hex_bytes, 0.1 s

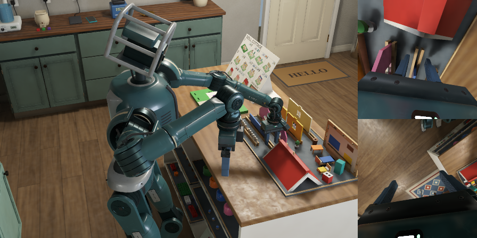R 124 754 951, 0 100 0, 16 0 99, 110. L 426 1171 1608, 0 100 1, -96 0 -29, 40. Base. Camera 1213, -1 54 84, 100 2 0

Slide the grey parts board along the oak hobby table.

80080080080080080000080480083D800800800A38800800800
